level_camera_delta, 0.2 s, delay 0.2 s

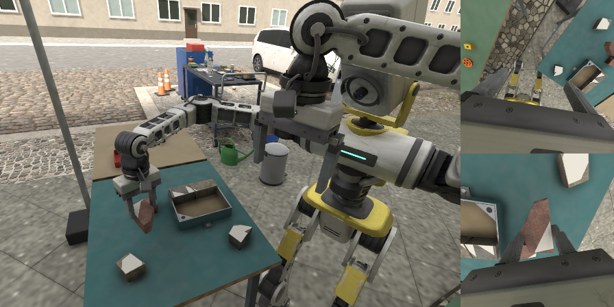R -231 479 519, 0 100 0, -68 0 -73, 55. L 107 209 335, 0 100 0, -73 0 68, 110. Base. Camera 582, 2 48 88, 100 -5 0

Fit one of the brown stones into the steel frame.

R554495526500586500490 L500500500
